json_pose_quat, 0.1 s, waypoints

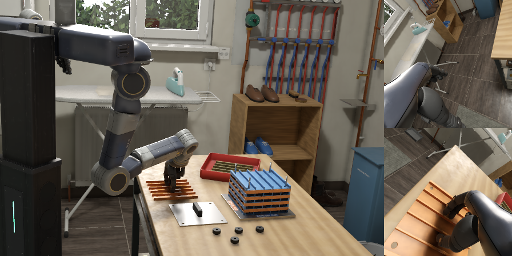R 383 -169 16, 0 0 -100, 68 74 0, 40, tips 15 18 125, 24 73 125, 6 73 125, -10 40 66, -21 39 60. L 335 359 363, 0 0 -100, -100 0 0, 96, tips 15 12 123, 21 -106 124, 4 -106 125, -13 -107 122, -28 -104 102. Base. Camera -1060 -1127 746, 82 50 -28, 54 -84 6
{"right": {"position": [0.383, -0.169, 0.016], "rotation": [0.001, 0.362, 0.932, -0.002], "gripper": 0.040, "thumb": [0.015, 0.018, 0.125], "index": [0.024, 0.073, 0.125], "middle": [0.006, 0.073, 0.125], "ring": [-0.010, 0.040, 0.066], "little": [-0.021, 0.039, 0.060]}, "left": {"position": [0.335, 0.359, 0.363], "rotation": [0.002, 0.707, -0.707, 0.000], "gripper": 0.096, "thumb": [0.015, 0.012, 0.123], "index": [0.021, -0.106, 0.124], "middle": [0.004, -0.106, 0.125], "ring": [-0.013, -0.107, 0.122], "little": [-0.028, -0.104, 0.102]}, "base": [0.000, 0.000, 0.000]}

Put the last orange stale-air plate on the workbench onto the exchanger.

{"right": {"position": [0.383, -0.169, 0.014], "rotation": [0.000, 0.365, 0.931, 0.000], "gripper": 0.021, "thumb": [0.015, 0.024, 0.125], "index": [0.024, 0.068, 0.125], "middle": [0.006, 0.066, 0.125], "ring": [-0.010, 0.041, 0.065]}, "left": {"position": [0.336, 0.358, 0.363], "rotation": [0.001, 0.707, -0.707, 0.000]}, "base": [0.000, 0.000, -0.001]}
